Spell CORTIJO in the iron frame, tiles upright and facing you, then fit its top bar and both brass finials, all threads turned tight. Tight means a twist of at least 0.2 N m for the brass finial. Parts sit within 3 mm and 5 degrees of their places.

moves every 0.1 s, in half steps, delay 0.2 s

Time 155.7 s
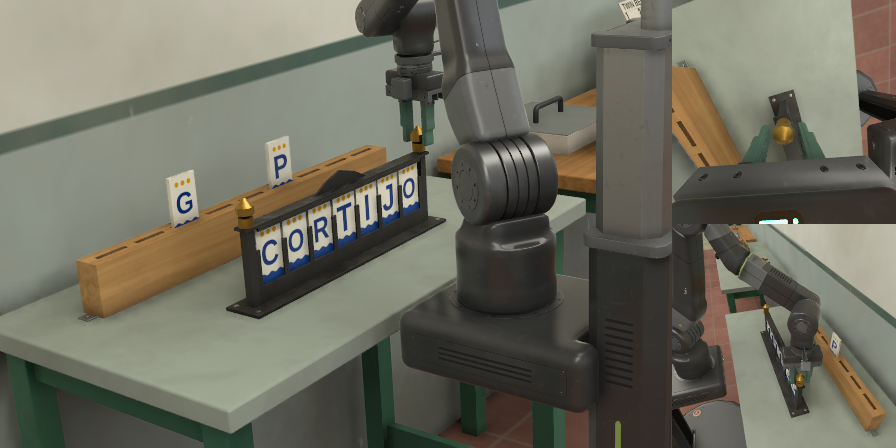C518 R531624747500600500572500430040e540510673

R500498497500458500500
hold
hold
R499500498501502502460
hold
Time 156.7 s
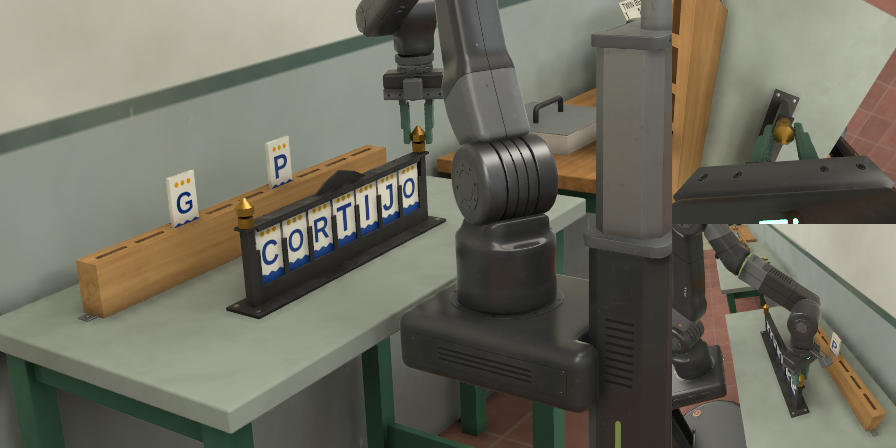C518 R532625747500600500598500478028e540510673

R500498497500528500500
R500498497500558500500
R500498497500584500500
R500498497500602500500
R500498497500610500500
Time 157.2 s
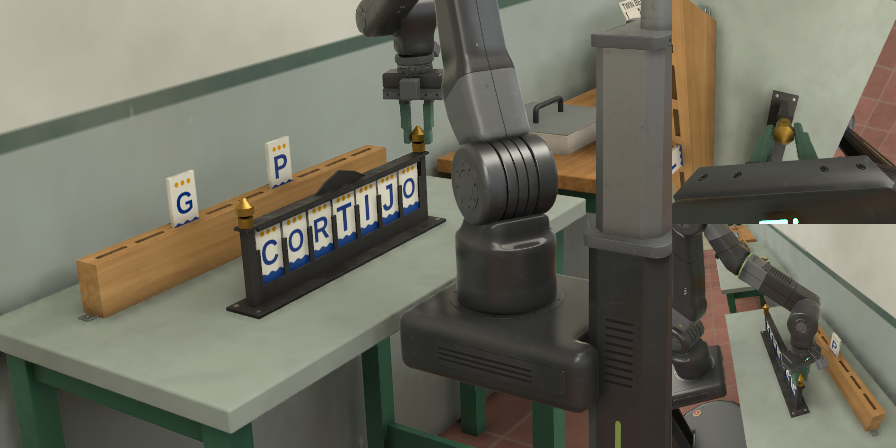C518 R531625747500600500591500458028e540510673

R500498497500610500500
R500500497500610500500
R500500497500612500500
R500498497500612500500
R500498497500610500500
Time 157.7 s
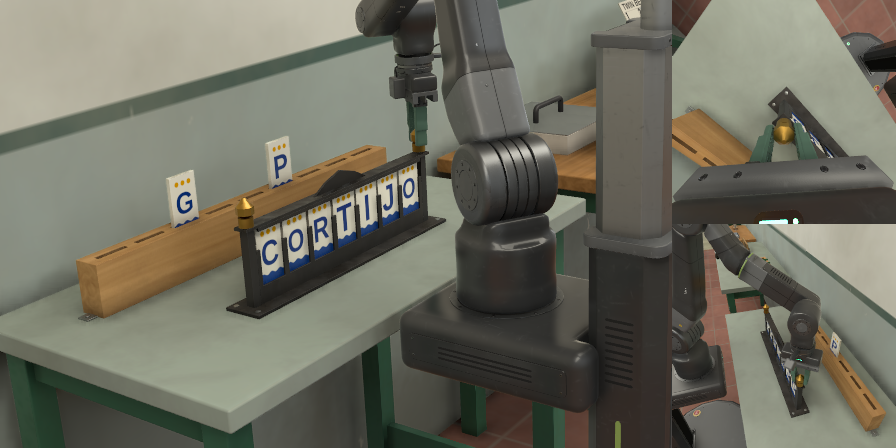C518 R531625747500600500514500401028e540510673

R500498497500610500500
R500498497500610500500
R502498496500610500500
R500498497500612500500
R499498496500612500500
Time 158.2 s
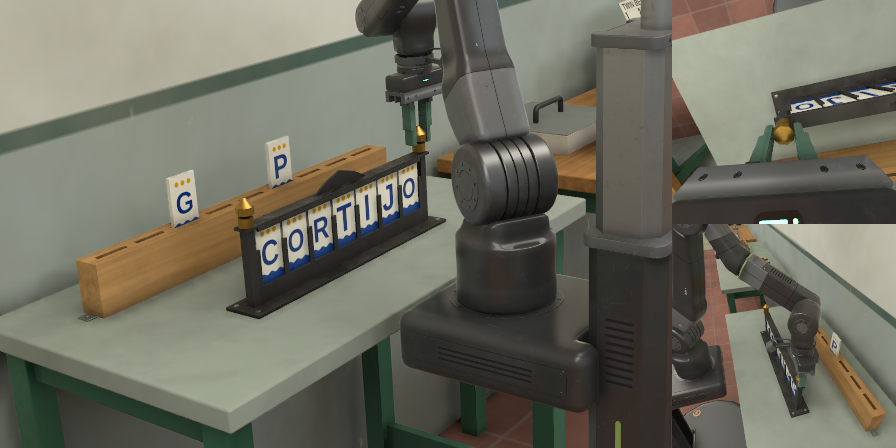C518 R531625747500600500422500438028e540511673

R499498496500610500500
R499498496500610500500
R499498496500612500500
R499500496500612500500
R499500496500610500500
